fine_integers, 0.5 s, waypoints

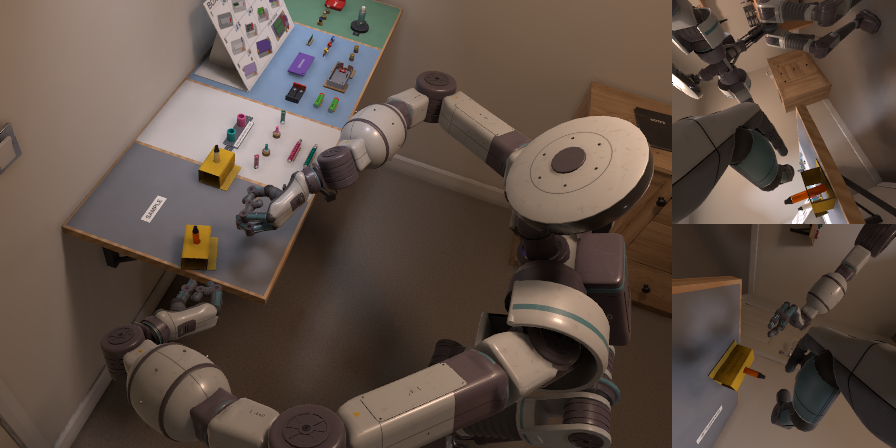R 772 46 158, 94 14 -32, -16 99 -1, 19, tips 24 31 133, 25 85 136, 9 54 93. L 777 227 72, 36 -89 -29, 92 38 -2, 7, tips 21 -39 153, 24 -78 154, 9 -54 93. Base. Camera 402 851 1222, 11 -63 -77, -93 -34 15
77192,4558,15779,-1525,18951,996,1888,2369,3067,13313,2521,8545,13552,864,5446,9282,77720,22736,7194,10672,16334,-8221,677,2150,-3887,15286,2358,-7782,15442,872,-5426,9253,0,0,0

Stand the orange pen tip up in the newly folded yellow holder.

76980,4233,16225,-1525,18974,983,1944,2371,3052,13311,2541,8500,13528,865,5448,9295,77799,22774,7096,10667,16342,-8223,729,2164,-3858,15292,2355,-7784,15440,870,-5430,9268,4,3,2
